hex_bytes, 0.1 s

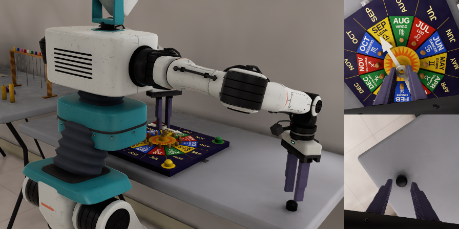R 363 520 1001, 0 100 0, -20 0 98, 45. L -17 481 1444, 0 100 -1, -87 0 -49, 25. Base. Camera 573, 1 29 96, 100 -4 0

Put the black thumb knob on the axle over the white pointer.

800800820800800800A6480280080D7FB7F3802FFE800800800
